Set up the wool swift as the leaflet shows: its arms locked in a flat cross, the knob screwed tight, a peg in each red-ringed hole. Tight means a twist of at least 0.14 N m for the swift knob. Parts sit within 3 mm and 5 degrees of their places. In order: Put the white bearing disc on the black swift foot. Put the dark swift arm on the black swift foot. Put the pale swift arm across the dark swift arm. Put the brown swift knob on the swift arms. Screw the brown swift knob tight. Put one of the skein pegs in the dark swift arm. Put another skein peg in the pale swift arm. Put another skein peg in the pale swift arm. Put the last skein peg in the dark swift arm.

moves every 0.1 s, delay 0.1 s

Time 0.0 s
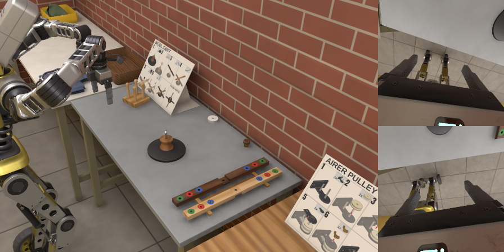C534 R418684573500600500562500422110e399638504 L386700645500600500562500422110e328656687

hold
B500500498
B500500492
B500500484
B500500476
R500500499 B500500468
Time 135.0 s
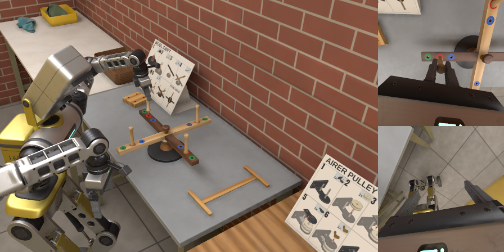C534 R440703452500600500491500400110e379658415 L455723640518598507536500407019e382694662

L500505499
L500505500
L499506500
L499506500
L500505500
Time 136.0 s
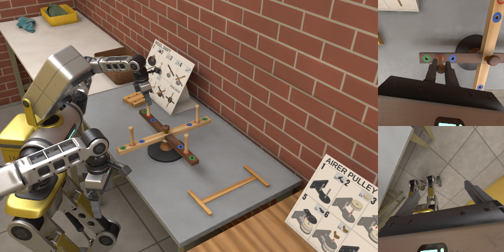C534 R440703452500600500491500400110e379658415 L455730639518598507536500407019e380693661

L500503500
hold
hold
L500500500500500500525
hold
hold
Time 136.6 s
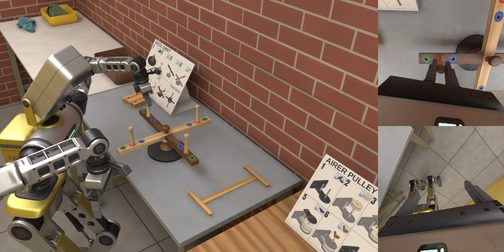C534 R440703452500600500491500400110e379658415 L455731639518598507536500407034e380693661

hold
hold
hold
L500490500500500500540
L499479501500500500540
L493468504499500501516
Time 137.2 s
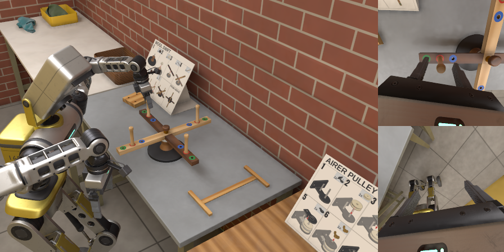C534 R440703452500600500491500400110e379658415 L455728639518598507536500407084e381693662

L485461509499500503500e505505501
L473463517498500506500e494501500
L463471524497500508500e479492498
L458481527497500509500e467484495
L459489525497500508500e462478491
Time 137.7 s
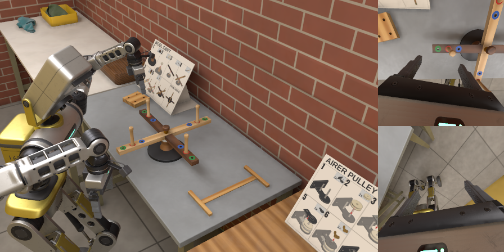C534 R440703452500600500491500400110e379658415 L441710648509600503536499407090e373690661

L468497519498500506500e468480490
L479502513499500504500e477484491
L490503507500500503500e487489494
Le497496498
hold
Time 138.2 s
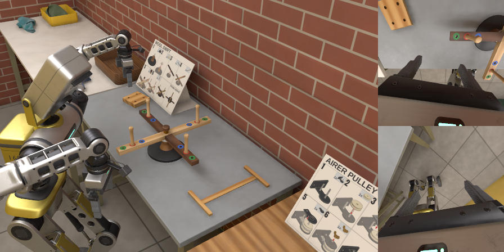C534 R440704452500600500491500400110e379658415 L429709655500600500536500407090e363683657

hold
hold
hold
hold
hold
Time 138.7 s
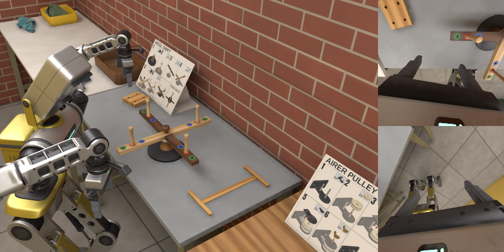C534 R440703452500600500491500400110e379658415 L429709656500600500536500407090e363683657

hold
hold
hold
hold
hold
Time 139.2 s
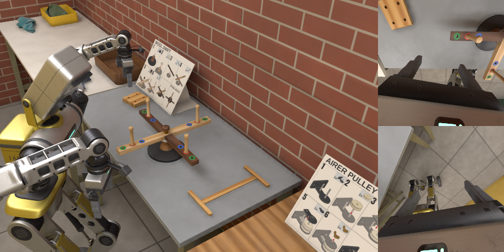C534 R440703452500600500491500400110e379658415 L429709655500600500536500407090e363683657

done
